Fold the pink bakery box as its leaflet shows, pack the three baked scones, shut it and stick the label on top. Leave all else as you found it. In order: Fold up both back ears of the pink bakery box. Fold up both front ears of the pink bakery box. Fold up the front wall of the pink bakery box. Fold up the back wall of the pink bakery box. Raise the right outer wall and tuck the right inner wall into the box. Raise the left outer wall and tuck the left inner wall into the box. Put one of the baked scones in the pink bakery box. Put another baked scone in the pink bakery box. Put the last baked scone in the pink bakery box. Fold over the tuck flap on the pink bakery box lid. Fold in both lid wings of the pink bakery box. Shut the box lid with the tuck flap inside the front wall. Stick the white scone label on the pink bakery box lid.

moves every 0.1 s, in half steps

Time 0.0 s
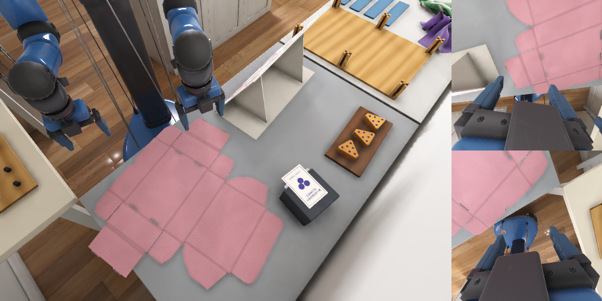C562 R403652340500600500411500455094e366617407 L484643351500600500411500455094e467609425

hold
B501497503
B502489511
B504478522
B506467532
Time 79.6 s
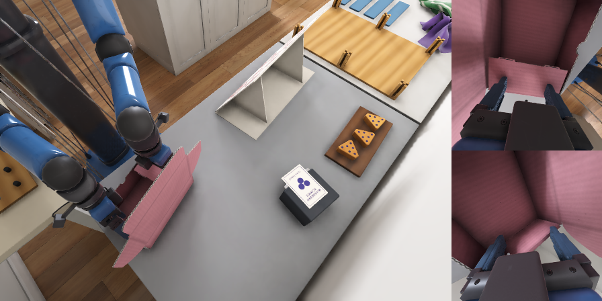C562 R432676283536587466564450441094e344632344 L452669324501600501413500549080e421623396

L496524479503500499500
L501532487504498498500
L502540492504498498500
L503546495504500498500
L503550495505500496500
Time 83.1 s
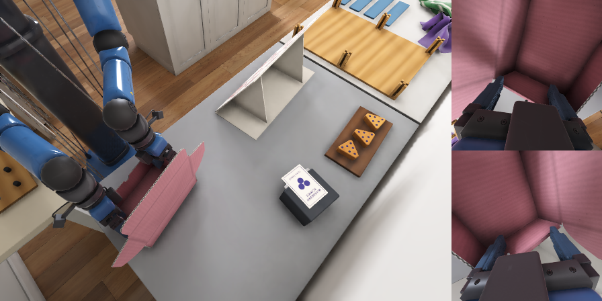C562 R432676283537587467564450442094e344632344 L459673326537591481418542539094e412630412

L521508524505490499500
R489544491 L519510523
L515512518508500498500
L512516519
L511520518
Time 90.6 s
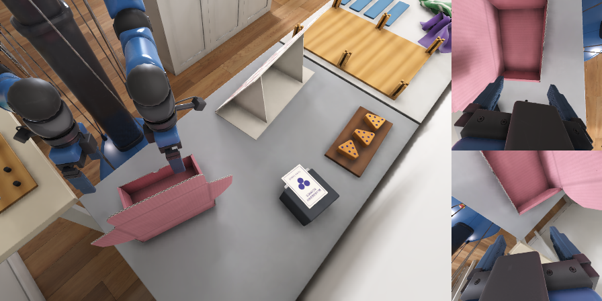C562 R416644311502598478515478403094e353618362 L467644323504599490473511596093e438608402

B497549433
B497552428
B497554425
B497556423
B498558422
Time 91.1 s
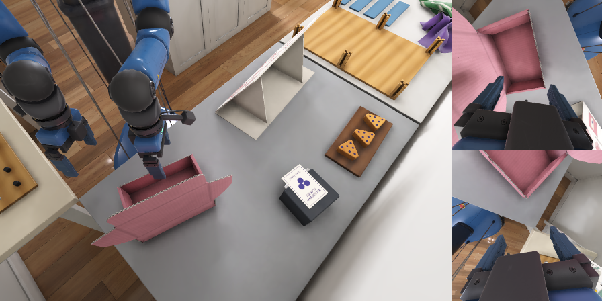C562 R406644322496598479487478403094e360618388 L458644320501599489501511599093e453608403

B498558421
B497557422
B497556423
B497555426
B497552429
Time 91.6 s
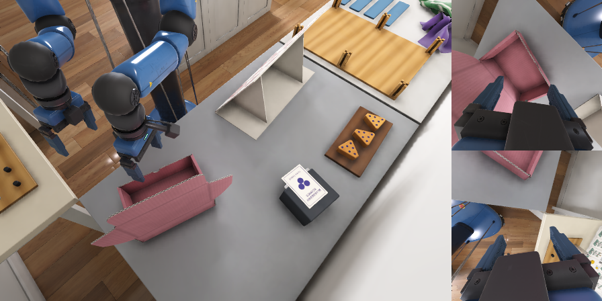C562 R400644336490598481459478412094e376618413 L450644318498599489530511595093e468608399

B497549432
B497545437
B497542443
B497537449
B498532456
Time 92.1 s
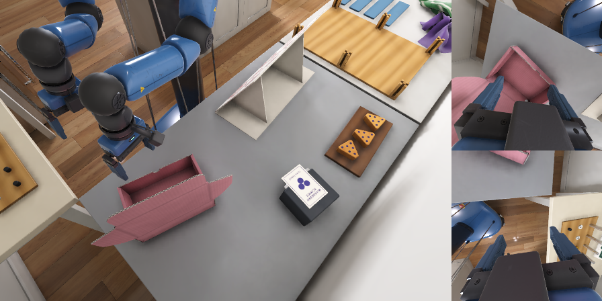C562 R398644346486598483441478422094e392618429 L443644319495599490549511586093e479608393

B498527463
B498521471
B498515479
B499509488
hold
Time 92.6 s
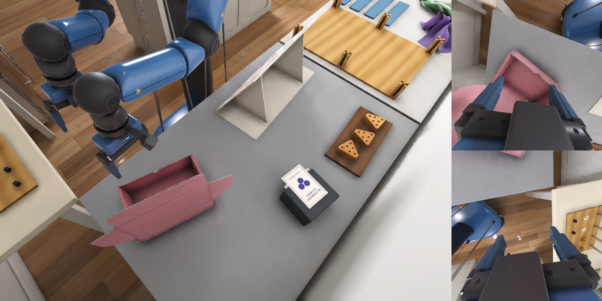C562 R398644351484598485434478428094e401618434 L440644319494599491558511581093e483608390

hold
L502496501498500499479
L528482507491498499500
L561466510482494499500
L595460511480490495500
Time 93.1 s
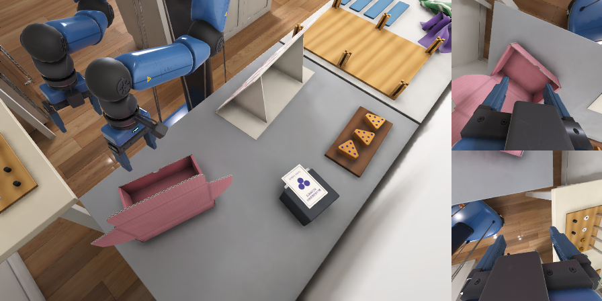C562 R397645351485598485434479428094e401618434 L449639321496598482555518581072e487611394

L615462508481486494500
L624468502486482492500
L624472493491478492500
L623476483493476492500
L625480475495476493500
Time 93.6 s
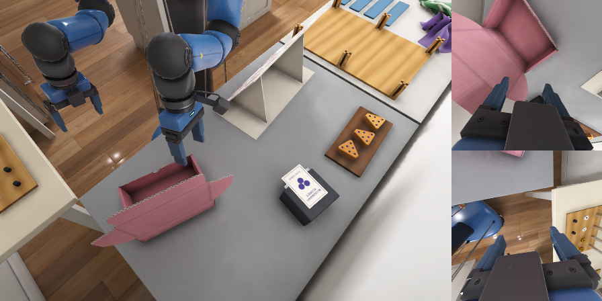C562 R398644351485598485434478428094e401618434 L483631319506595471540524588072e498615402

L625482468499476495500
L625484463503474495500
L623490458505470496500
L624498456507470500500
L623504458511470502500
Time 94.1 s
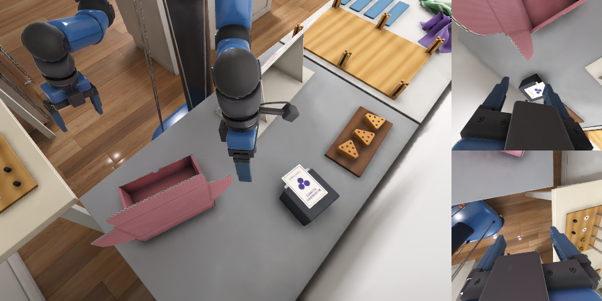C562 R398644351484598485434478428094e401618434 L517629308515596478516520597072e505612392

L622510464512468503500
L624520477516468504500
L624528488517468507500
L622534505516470509500
L620538520516472509500
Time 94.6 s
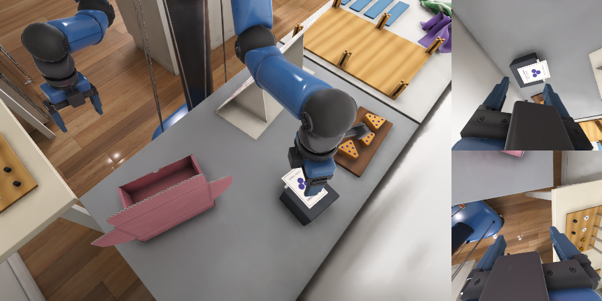C562 R398644351484598485434478428094e401618434 L550636305512599497487504599072e519605379

L614544535513474510500
L609546547511476509500
L603548557508478509500
L597548565506478510500
L591550571503480511500
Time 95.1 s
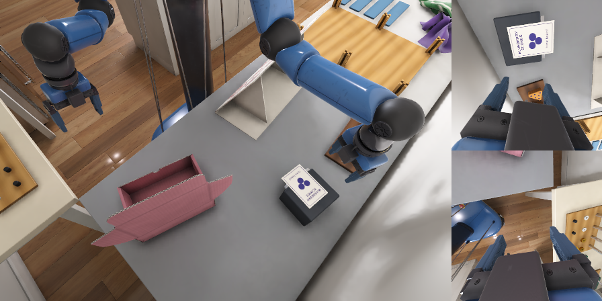C562 R398644351484598485434478428094e401618434 L579650320501600508465493593072e534602380

L588552571498484511500
L584554574497484510500
L577556574494484510500
L563556566489486512500
L548554553485488510500
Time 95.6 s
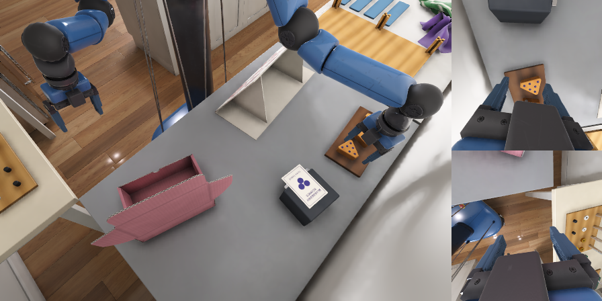C562 R398644351484598485434478428094e401618434 L600666339489599500453494588072e546601389

L533546535484492507500
L519536520485494505500
L507520508492496502500
hold
hold
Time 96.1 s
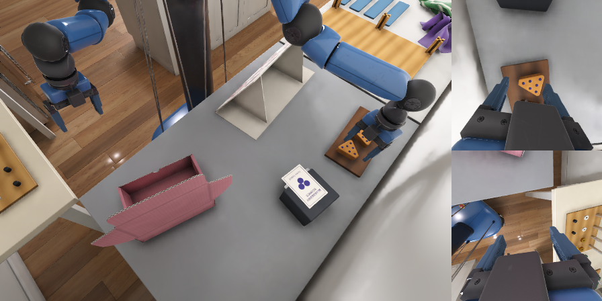C562 R398644351484598485434478428094e401618434 L604672342485599492449500586072e549601394

hold
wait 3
L501498498
hold
hold
hold
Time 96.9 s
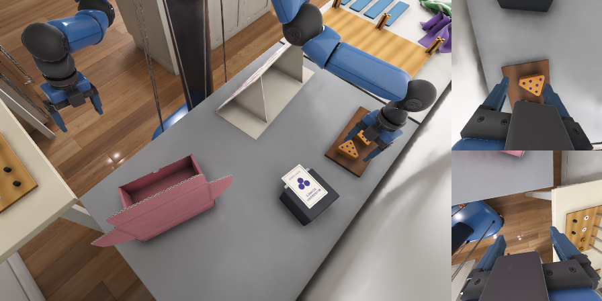C562 R398644351484598485434478428094e401618434 L604672342485599492449500586072e549601394

L497510512499498502500
L496522523499496502500
L496528523500496500500
L498532515
L499534509
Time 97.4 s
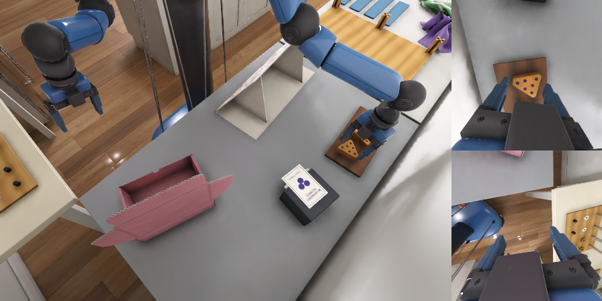C562 R398644352484598485434478428094e401618434 L603678346485598491447500585072e548603396

L501530503
L500526500
L500522500
L500512500
hold
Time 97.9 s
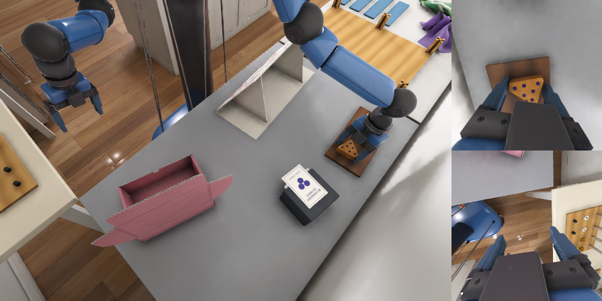C562 R398644351484598485434478428094e401618434 L603685347485598491447500585072e550601395

hold
L500498500500498500497
hold
hold
hold
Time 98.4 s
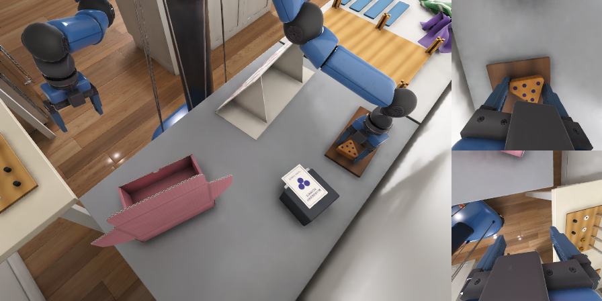C562 R398644351484598485434478428094e401618434 L603685347485598491447500585069e550601395

L500500500500502500497
hold
L500500500500500500497
hold
L499498502498500499497
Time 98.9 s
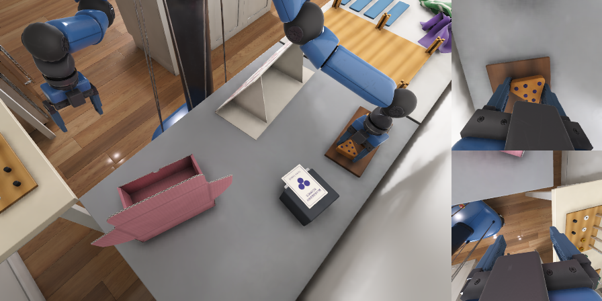C562 R398644351484598485434478428094e401618434 L603685347485598491447500585061e550601395

hold
L500500500500500500497
hold
hold
L500498500500500500497
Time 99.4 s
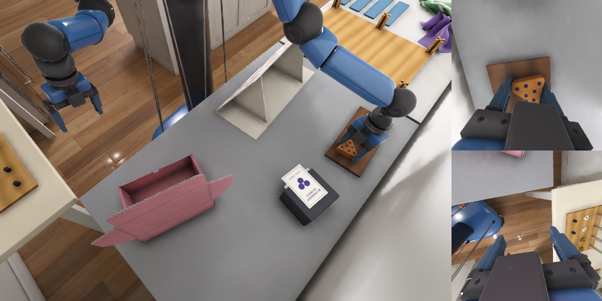C562 R398644351484598485434478428094e401618434 L603685347485598491447500585058e549601395

hold
L499500502
L499500502500500500497
L498498499502500501500
L497486494508500498500
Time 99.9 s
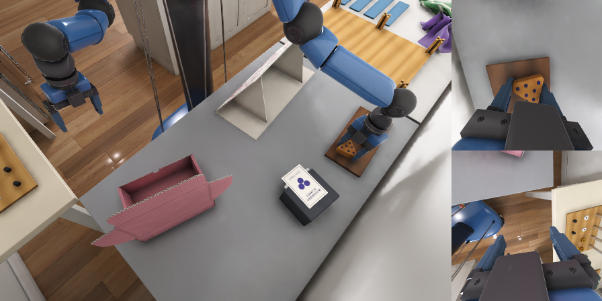C562 R398644351484598485434478428094e401618434 L603684347485599492447499585055e549601395

L492472486518500492497
L474456469527502485500
L457442450533504482500
L441434434534504478497
L429432422527502474500
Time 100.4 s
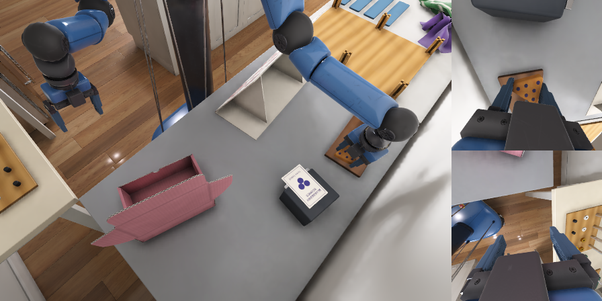C562 R398644351484598485434478428094e401618434 L594672336500599516448486584053e542601385

L420438422519502474500
L414442425516504477500
L408444431511504476497
L402448437505504475500
L395452446501506475500
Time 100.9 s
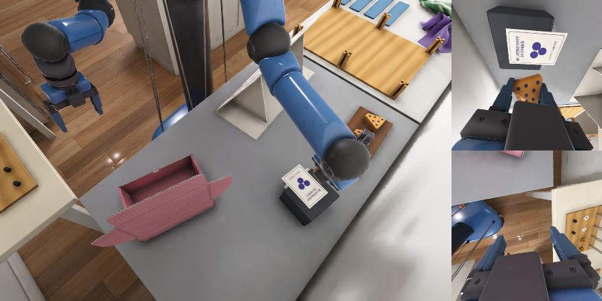C562 R398644351484598485434478428094e401618434 L570655316525593528447489584051e526600374

L386456458498506476500
L380464475491508479500
L378472495488508481500
L378484520482510487500
L378492536478512494500
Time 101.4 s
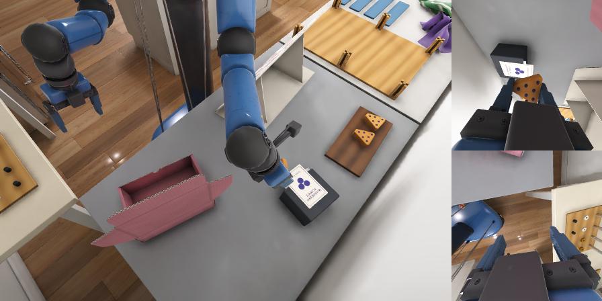C562 R398644351484598485434478428094e401618434 L533646313545588513454510588051e507607381

L380504549476512502500
L381514551476512509500
L378522543477514519500
L374526527479514525500
L372528505483510529500
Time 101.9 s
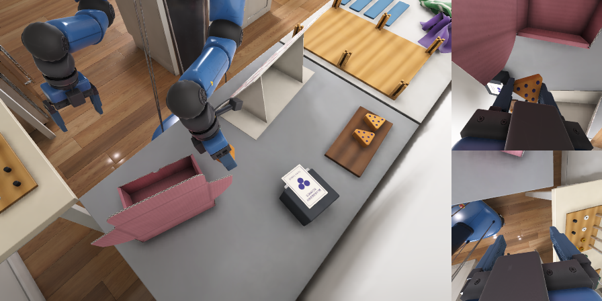C562 R398644352484598485434478428094e401618434 L502650323535593490462524590051e500616404

L370528485488508532500
L371526467493508533500
L372522454495508532500
L375520444498504531500
L380520440501502531500
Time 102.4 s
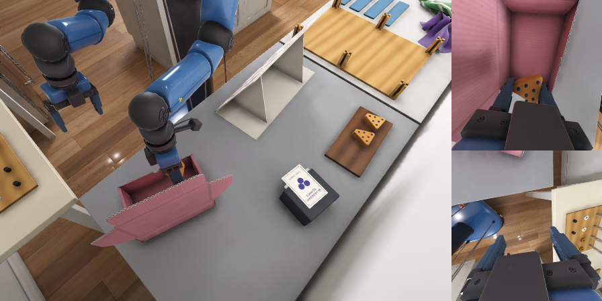C562 R398644351484598485434478428094e401618434 L463657313504598482461518590051e493613397

L385522439506500529500
L396522440510498527500
L421522452512496523500
L447520467512494519500
L476512482507496511500
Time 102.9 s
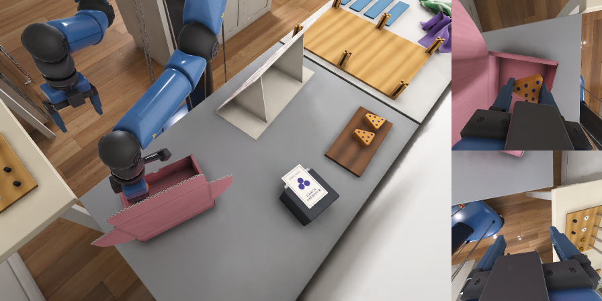C562 R398644351484598485434478428094e401618434 L441663301486599492456501590051e484603379

hold
hold
L500498500499500502500
L501502498
L503520495
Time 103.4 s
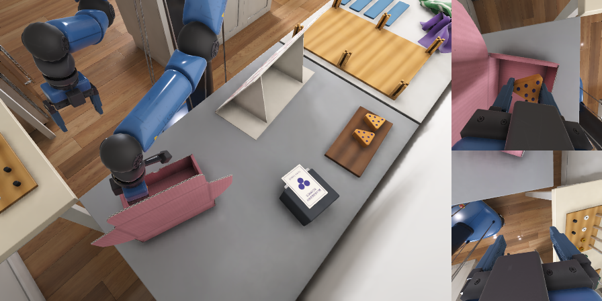C562 R398644352484598485434478428094e401618434 L441664301484598492456500590051e484602378

L506540494500498500500
L507554492
L508562491499498502500
L507560492
L504552498
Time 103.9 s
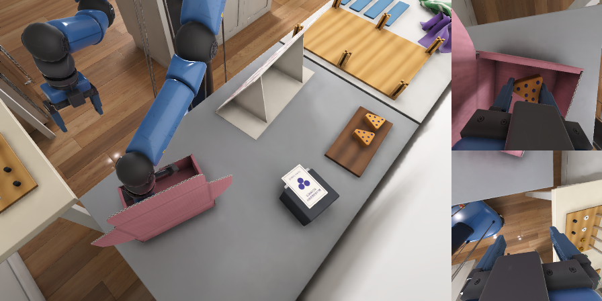C562 R398644351484598485434478428094e401618434 L443680299484598492455500589051e483599374

L501538498
L500530500
L500520500
L501514503
hold
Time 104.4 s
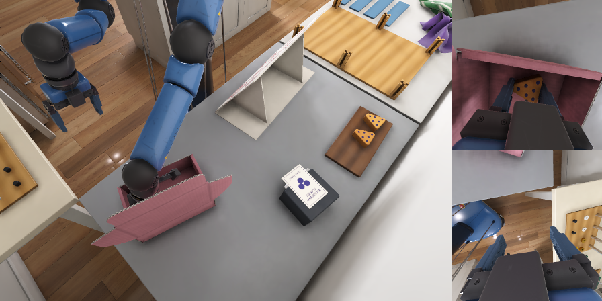C562 R398644351484598485434478428094e401618434 L443687299484598492455500589051e482596370

L500500500
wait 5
L499500502
hold
hold
hold
L500500500500498500521
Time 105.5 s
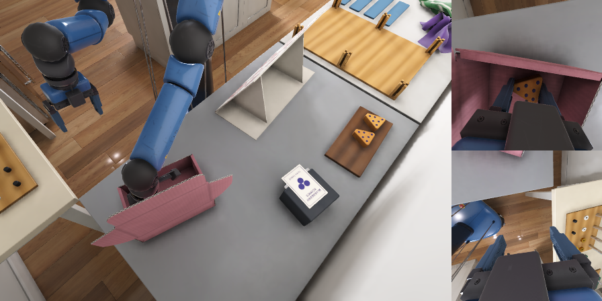C562 R398644351484598485434478428094e401618434 L443687299484598492455500589051e481596370

hold
hold
hold
hold
hold
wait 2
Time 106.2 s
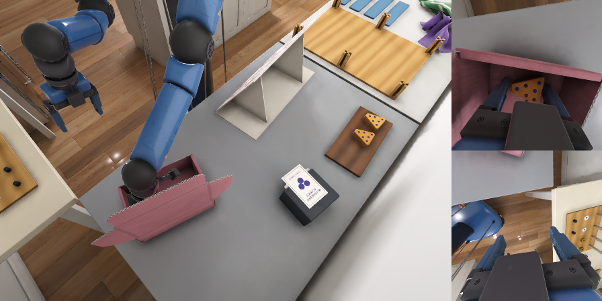C562 R398644351484598485434478428094e401618434 L443687299484598492454500589072e481596370

L500480500
L499458502
L500436504
L500418507499502497500
L506404513495504497500
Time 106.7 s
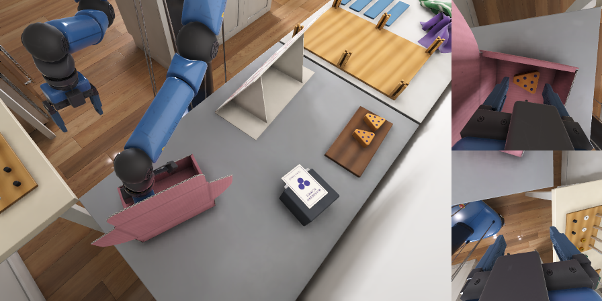C562 R398644351484598485434478428094e401618434 L442674299484598491455501589072e484601376

L517396519490504494500
L539400532485502489500
L564408541483502486500
L586418547484500484500
L600426546488496481500
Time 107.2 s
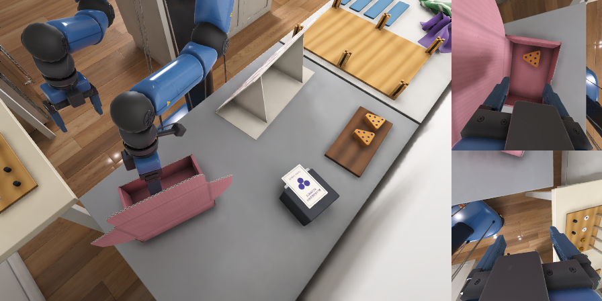C562 R398644351485598485434479428094e401618434 L453649307492597479458516589072e491611392

L611438540490492481500
L617446533490488481500
L624452521493486480500
L630458510496486479500
L632464500499484481500
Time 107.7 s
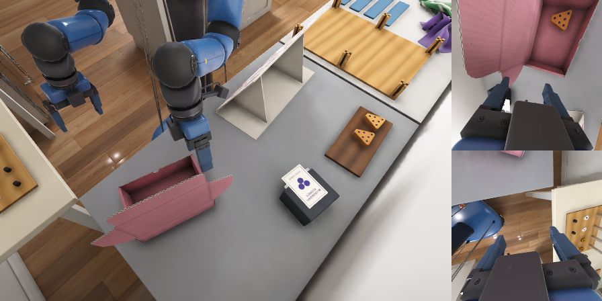C562 R398644351484598485434478428094e401618434 L485633316511595470453531583072e499615401

L632470488502482485500
L632478479505482487500
L635486474507482488500
L636492472510482490500
L635498474513482494500
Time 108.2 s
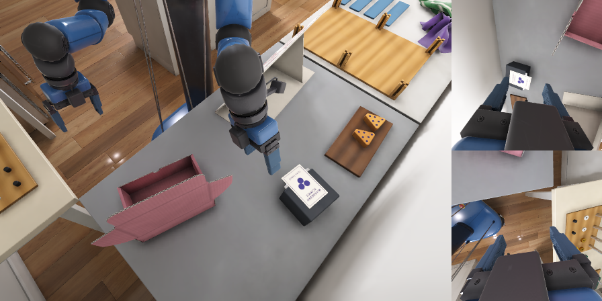C562 R398644351484598485434478428094e401618434 L525627310528594479443534575072e507612392

L635504481515482497500
L637510491516482500500
L636518504517482503500
L631526517518484505500
L626532533518486508500
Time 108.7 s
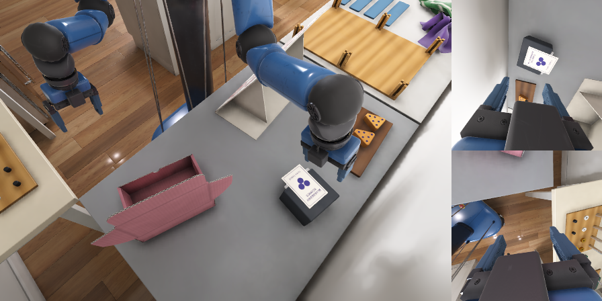C562 R398644351484598485434478428094e401618434 L561631309527596499431521569072e521605380

L620538548516488509500
L613544560512490511500
L605546570511490513500
L596550578509492512500
L590554584505494512500
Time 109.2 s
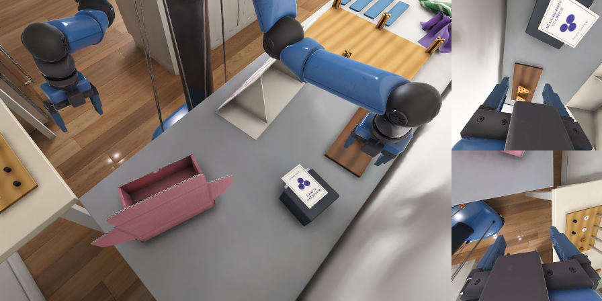C562 R398644351484598485434478428094e401618434 L592643326515598513423504564072e537601382

L581556588502494513500
L575558589498496511500
L567562589493496512500
L560564588490498513500
L548560574487500511500
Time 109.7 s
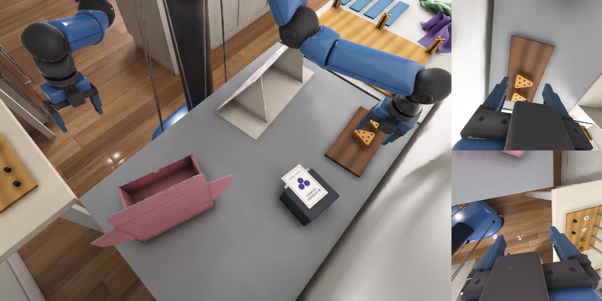C562 R398644351484598485434478428094e401618434 L612660351502599510421495561072e547602393

L534554557483500509500
L522546538481500505500
L514538524481500505500
L506524513486500504500
hold
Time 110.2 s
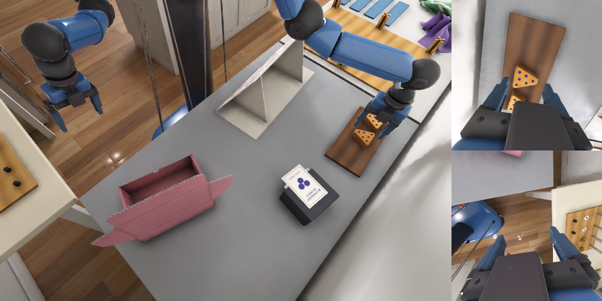C562 R398644351484598485434478428094e401618434 L618672361495600494421500561072e551603401

hold
hold
hold
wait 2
L501500498
hold
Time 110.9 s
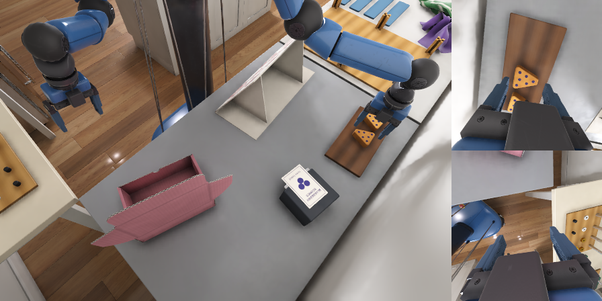C562 R398644351484598485434478428094e401618434 L618672360495600494421500561072e551603401

hold
hold
L499518502
L499536502
L502542501503500499500
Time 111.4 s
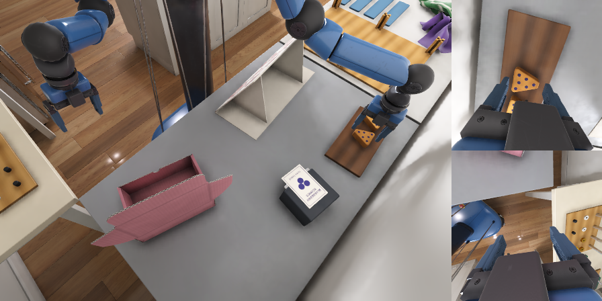C562 R398644351484598485434478428094e401618434 L618678360495600494421500561072e552602401

L502540501
L500534500
L498526499
L498514499
hold
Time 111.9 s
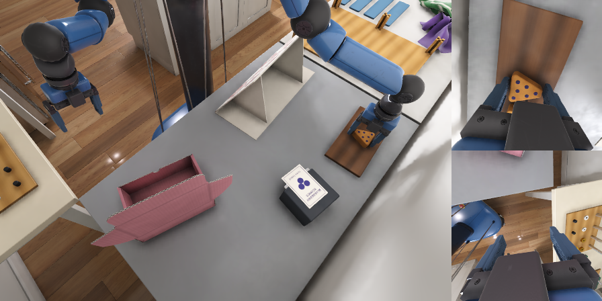C562 R398644351484598485434478428094e401618434 L618685360496600495421500561072e554600399

hold
L500498500500500500497
hold
hold
hold
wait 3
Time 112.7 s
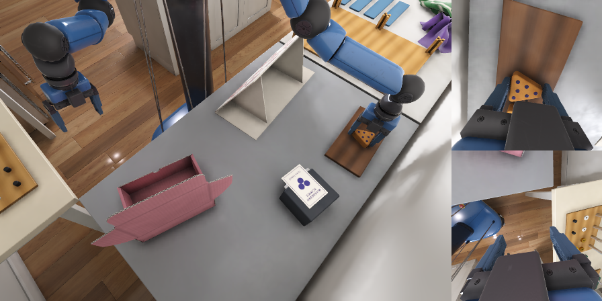C562 R398644351484598485434478428094e401618434 L618685360496600495421500561069e554600399

L500500500500500500497
hold
L500500500500500500497
hold
L499498502500500500497
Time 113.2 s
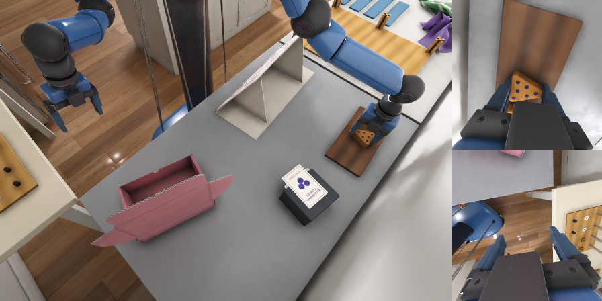C562 R398644351484598485434478428094e401618434 L618685360496600495421499561063e554600399

hold
L500500500500500500497
hold
hold
L500498500498500499497
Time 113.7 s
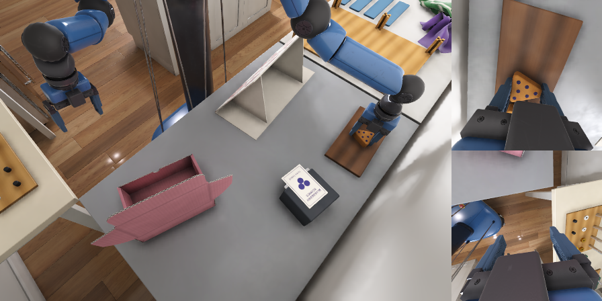C562 R398644351484598485434478428094e401618434 L618685360496600495421500561058e554600399

hold
L499500502
L499500502500500500497
hold
hold
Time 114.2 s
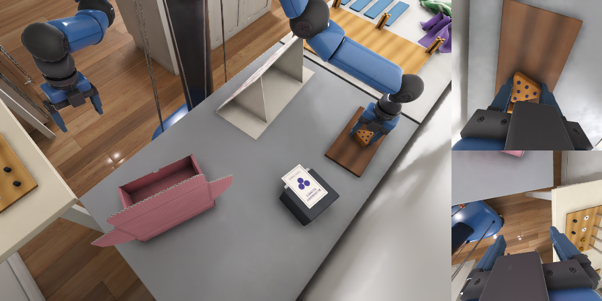C562 R398644351484598485434478428094e401618434 L618685360496600494421500561055e554600399

L495488493510502499497
L487472483522502494500
L467456460531502490500
L444448440537504487500
L430446425535506483497
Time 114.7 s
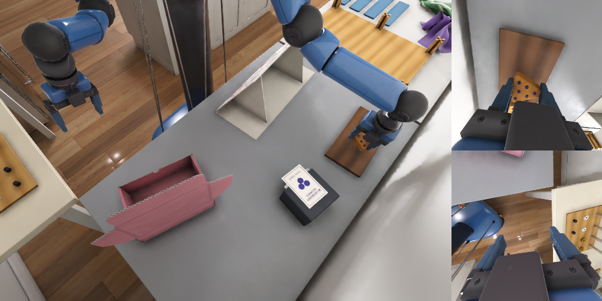C562 R398644352484598485434478428094e401618434 L611676352503599516422492562053e548600391

L421448417526506483500
L415450419521506484500
L412452420516508484500
L410454420513508482500
L406456423508508482497
